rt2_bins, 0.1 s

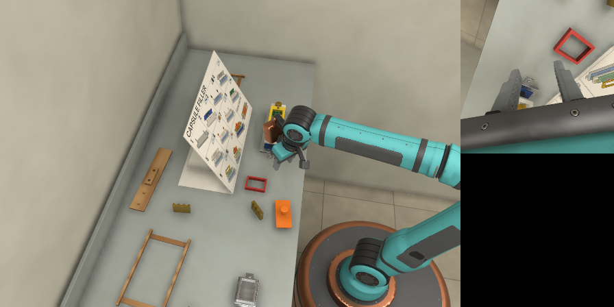R 385 -216 111, 10 -16 -98, 86 51 0, 46. Base. Camera 614 620 1185, -4 -64 -77, -100 6 1

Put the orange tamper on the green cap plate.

0 129 144 126 125 126 142 149 128 128 128
